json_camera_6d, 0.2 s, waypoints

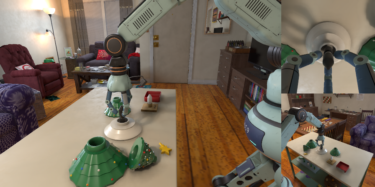R -74 68 669, 4 94 34, -56 30 -77, 31, tips 0 -24 147, 20 12 146, -20 12 147. Base. Camera 1176, -3 -94 -34
{"arm": {"position": [-0.074, 0.068, 0.669], "rotation": [0.830, 0.161, -0.534, -0.557, 0.303, -0.774], "gripper": 0.031, "thumb": [0.000, -0.024, 0.147], "index": [0.020, 0.012, 0.146], "middle": [-0.020, 0.012, 0.147]}, "base": [0.000, 0.000, 0.000]}

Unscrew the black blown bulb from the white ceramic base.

{"arm": {"position": [-0.074, 0.068, 0.669], "rotation": [0.480, 0.285, -0.830, -0.877, 0.194, -0.440], "gripper": 0.031, "thumb": [0.000, -0.023, 0.147], "index": [0.020, 0.012, 0.146], "middle": [-0.020, 0.012, 0.147]}, "base": [0.000, 0.000, 0.000]}
